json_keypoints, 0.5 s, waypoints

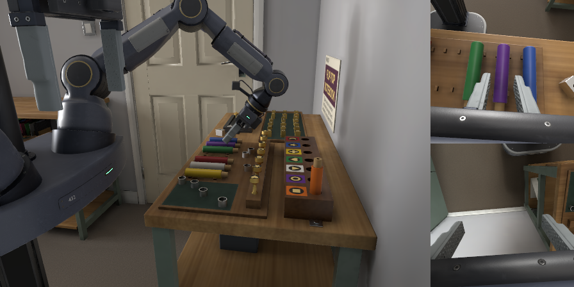R 377 -252 1091, 0 0 -100, 0 100 0, 110. L 421 360 847, -64 0 -77, 0 100 0, 32. Base. Camera 589 -552 1136, -21 92 -32, 98 21 -3
{"right": {"points": [376.9, -251.5, 1211.2, 376.5, -316.6, 1091.2, 376.7, -186.6, 1091.1]}, "left": {"points": [498.8, 359.3, 938.6, 421.5, 385.7, 846.9, 421.5, 333.3, 846.7]}, "base": [0.0, 0.0, 0.000]}

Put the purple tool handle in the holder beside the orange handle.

{"right": {"points": [377.6, -251.0, 1210.7, 377.4, -316.1, 1090.8, 377.5, -186.1, 1090.6]}, "left": {"points": [489.2, 358.7, 917.4, 412.0, 374.1, 825.6, 412.0, 343.7, 825.5]}, "base": [0.1, 0.0, 0.000]}
